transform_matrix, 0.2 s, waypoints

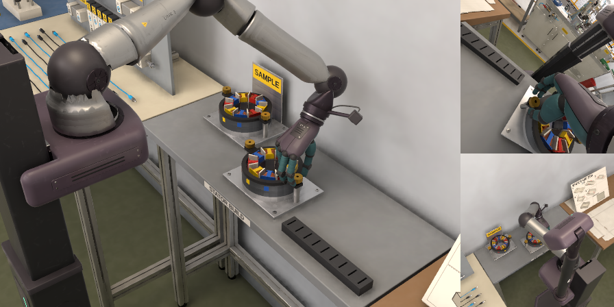R 491 -149 938, 0 0 -100, -99 -10 0, 32, tips 15 23 124, 24 70 125, 6 70 125, -10 40 66, -22 39 60. Base. Camera -268 -969 1806, 46 67 -58, 81 -58 -2
matrix: 0.100 -0.995 0.001 0.491 -0.995 -0.100 0.004 -0.149 -0.003 -0.002 -1.000 0.938; gripper: 0.032; thumb: 0.015 0.023 0.124; index: 0.024 0.070 0.125; middle: 0.006 0.070 0.125; ring: -0.010 0.040 0.066; little: -0.022 0.039 0.060
base: 0.000 0.000 0.000

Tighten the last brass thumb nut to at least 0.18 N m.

matrix: 0.118 -0.993 0.002 0.492 -0.993 -0.118 -0.001 -0.149 0.001 -0.001 -1.000 0.938; index: 0.024 0.070 0.126; little: -0.021 0.039 0.060
